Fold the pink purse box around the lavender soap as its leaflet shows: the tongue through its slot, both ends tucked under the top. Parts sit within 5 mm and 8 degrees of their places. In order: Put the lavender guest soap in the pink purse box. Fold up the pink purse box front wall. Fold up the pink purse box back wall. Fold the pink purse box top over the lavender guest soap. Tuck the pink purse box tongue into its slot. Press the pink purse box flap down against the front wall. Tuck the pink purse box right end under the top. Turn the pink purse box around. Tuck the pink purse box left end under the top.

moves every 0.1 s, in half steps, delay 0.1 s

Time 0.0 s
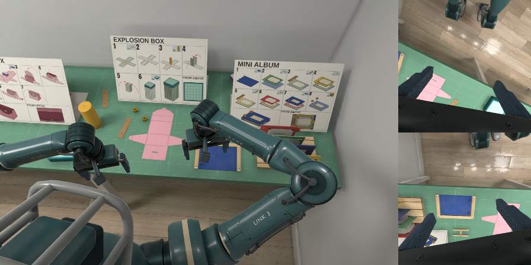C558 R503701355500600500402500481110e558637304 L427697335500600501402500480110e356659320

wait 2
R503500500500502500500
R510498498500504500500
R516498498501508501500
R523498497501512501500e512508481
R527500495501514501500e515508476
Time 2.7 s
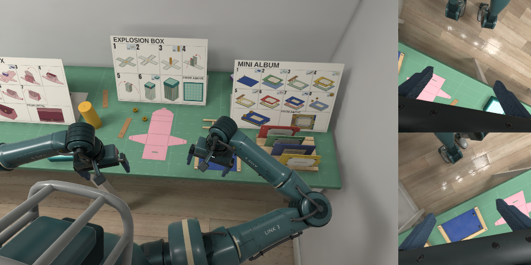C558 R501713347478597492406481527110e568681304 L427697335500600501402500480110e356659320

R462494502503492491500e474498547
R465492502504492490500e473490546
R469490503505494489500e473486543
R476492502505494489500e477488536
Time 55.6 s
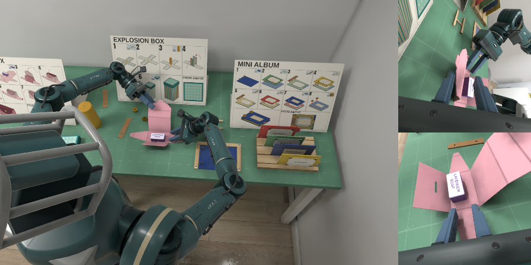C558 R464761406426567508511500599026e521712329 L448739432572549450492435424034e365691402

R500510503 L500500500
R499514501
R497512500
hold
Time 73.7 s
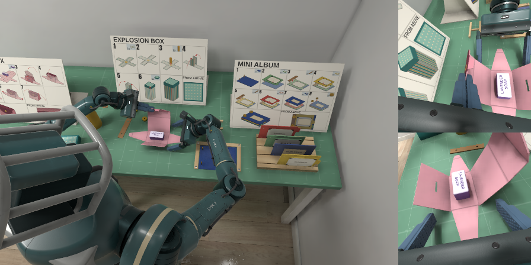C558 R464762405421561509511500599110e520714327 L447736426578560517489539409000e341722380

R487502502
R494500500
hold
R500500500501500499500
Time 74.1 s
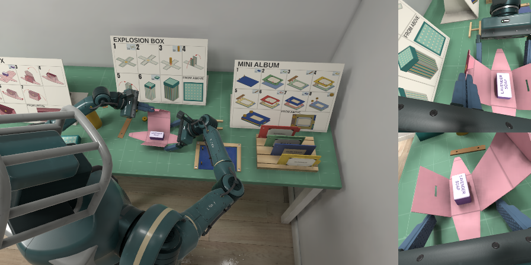C558 R461762405421561509511500599110e520715328 L447736426578560517489539409000e341722380

hold
hold
R496498501499500501460 L500498494503500500500
R493498502499500501460 L500496489507500498500
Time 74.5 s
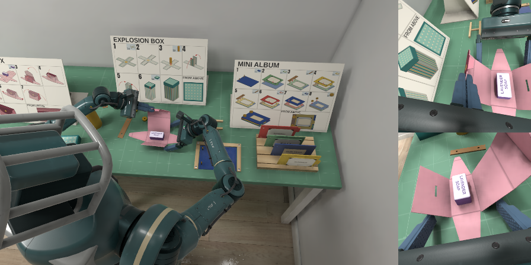C558 R461762405422562509511500599110e520715328 L447736426578560517489539409000e341722380

R493498502500500500460 L498492482513500498500
R494500500500500500490 L497490477516500498500
R496500499500500500490 L497492477518500498500
R497500500500500500467 L498494479517500497500
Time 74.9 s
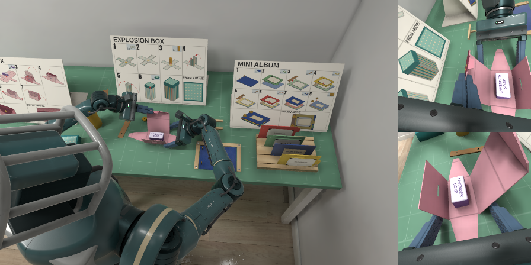C558 R460762405422561509511500599086e519714328 L447734423578558522489547412000e338722378

R497500500 L498496479516500498500
R494498500 L498494479516500498500
R494498500 L498494476517500497500
R493498499 L498494476517500497500
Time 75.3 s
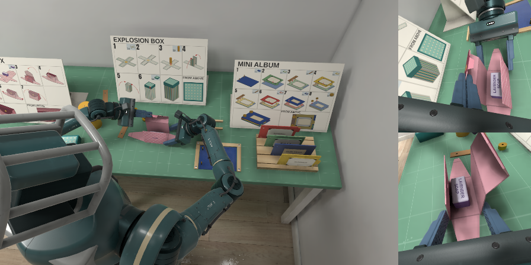C558 R459761406422561509511500599057e519714328 L446734417579554528490557419001e335723374

R493496499 L500498475517500497500
R494494500 L500502477517500497500
R496494501 L500504477514500497500
R496494501 L498506479514500497500
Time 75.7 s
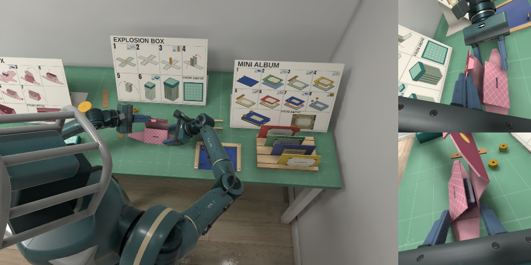C558 R458760405422562509511500599053e519714329 L445733412580549535491568427000e332725370

L500508477516500498500
R500496500 L498506484
R501498501 L500504494503500500500
hold
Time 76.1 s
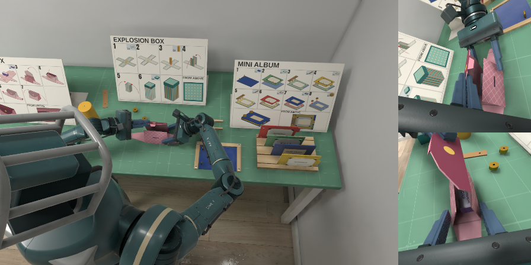C558 R457759405422561508511500599053e519714329 L445733408581543540492575434000e330728365

L500504500
hold
L500500500500500500500
hold
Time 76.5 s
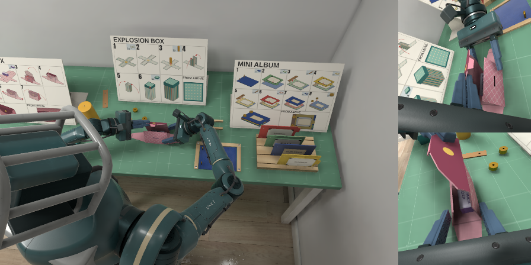C558 R458759406422561509511500599053e519714329 L445733408581543540493575434000e330728364

hold
hold
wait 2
R499500499 L500502497503500500500
L500504492504500501500
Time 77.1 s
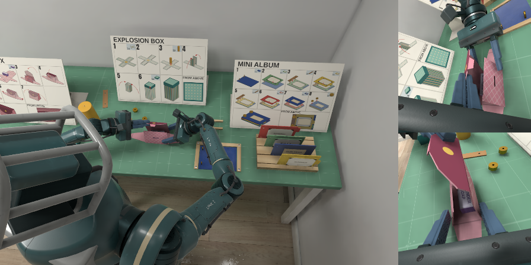C558 R458759406422561509511500599053e519714329 L445733408581542540493575434000e330728364

L500504486506500500500
R499500499 L498506484506500500500
R499500499 L498506487506500500500
L498506490506500500500
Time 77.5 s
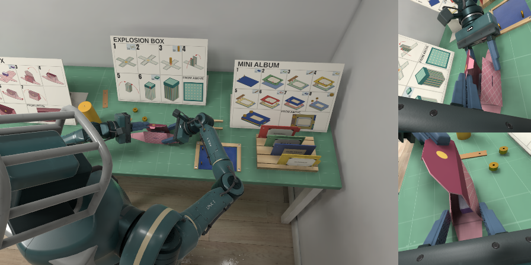C558 R457759405422561509511500599053e519714329 L445734405582540541493578437000e329729361

L500504494
L501502499501500501500
hold
hold
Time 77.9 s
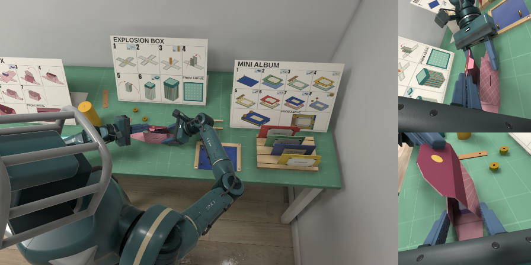C558 R457759405422561509511500599053e519714329 L444734404582539543494580440000e329730359

L500502500499500501540
L496500499499500501540
L486494495500500500540
L476488488500500500540
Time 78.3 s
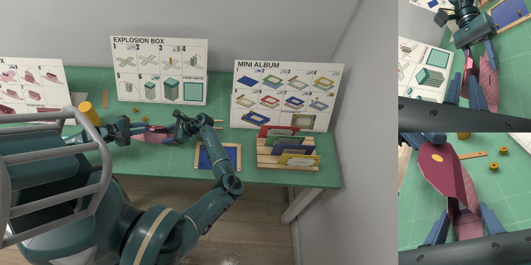C558 R457759405422561509511500599053e519714329 L444734404581539542493579439019e329730360

L464480482500500500540
L459476480497498503540
L471480489489492512535e492490503
L490484502481486520500
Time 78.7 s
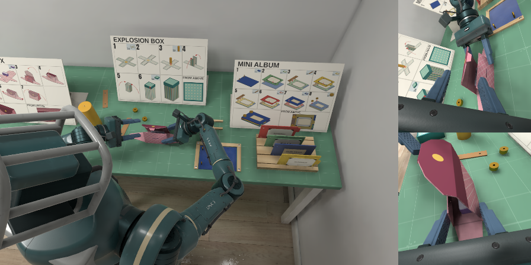C558 R457759405422561509511500599053e519714329 L436731400580542543492578438055e321725358

L506486511474484527500
L513488515470482535500
L516490515468480536500
L514488514468478536500
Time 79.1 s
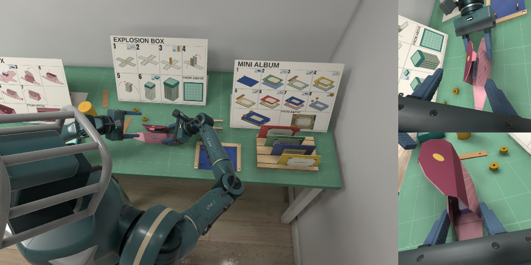C558 R457759405422561509511500599053e519714329 L437728402563566541486562423077e334727369

L513488512468480536500e609476577
L512486511468480536500e595452577
L512486511468480536500e581434572
L514486511471480533500e569430561
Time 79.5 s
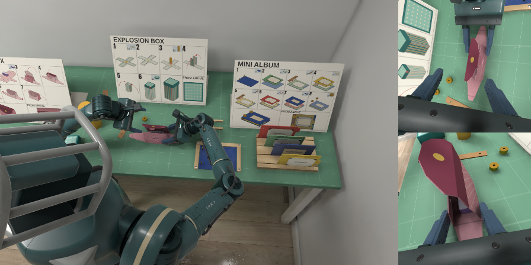C558 R457759405422561509511500599053e519714329 L440725405537588530486538408077e356723385

L527492512479486524500e560440544
L540500511489492514500e550454529
L543504510494496506500e534464519
L536506509e520472514
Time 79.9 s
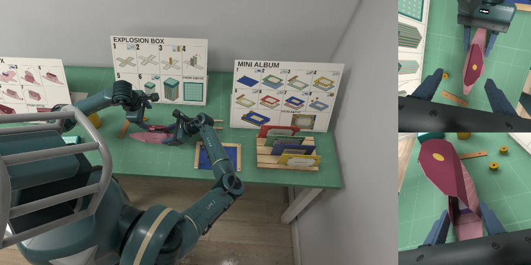C558 R457759405422561509511500599053e519714329 L447724407519596520490523403077e370710396

L521504507e509484508
hold
hold
hold
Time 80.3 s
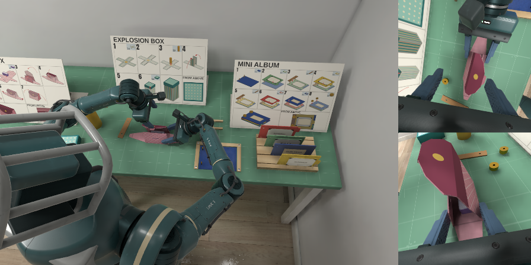C558 R457759405422561509511500599053e519714329 L451725408519596520490522403077e373706398

hold
hold
L500498500
hold
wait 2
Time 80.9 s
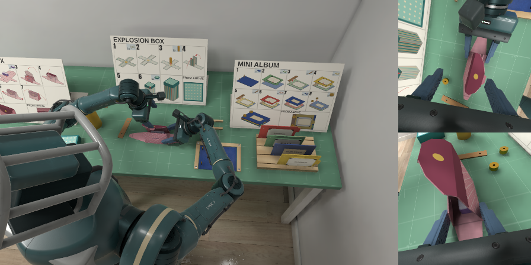C558 R457759405422561509511500599053e519714329 L451725408519596520490522403077e373706398

Le494486506
Le485460516
Le476440522
Le478436520
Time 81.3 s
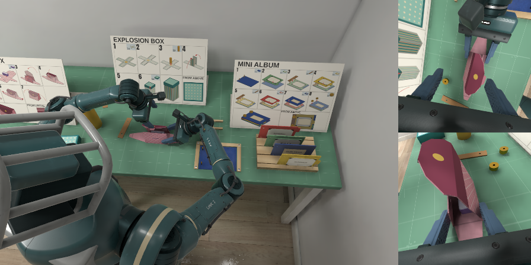C558 R457759405422561509511500599053e519714329 L451725408519596520490522403077e371702399

L500498500e481434517
Le483432514
L500498503501500499500e486428512
Le490432507
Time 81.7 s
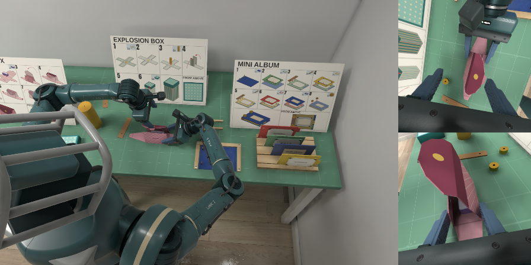C558 R457759405422561509511500599053e519714329 L451725408519596520490522403077e367688403

Le493432504
Re501500499 Le499430501
Le501436499
hold
